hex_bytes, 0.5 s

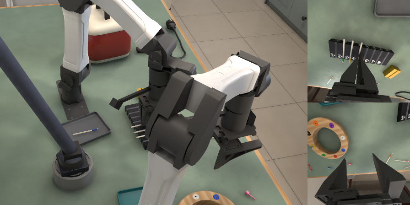R 186 697 615, 0 100 -1, -35 1 94, 75. L 26 777 798, 4 100 2, -38 -1 92, 3. Camera 809, 5 66 75, 100 -7 0

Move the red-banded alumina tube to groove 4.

8008008008008008000007EC7E18168227EA7FAD0A
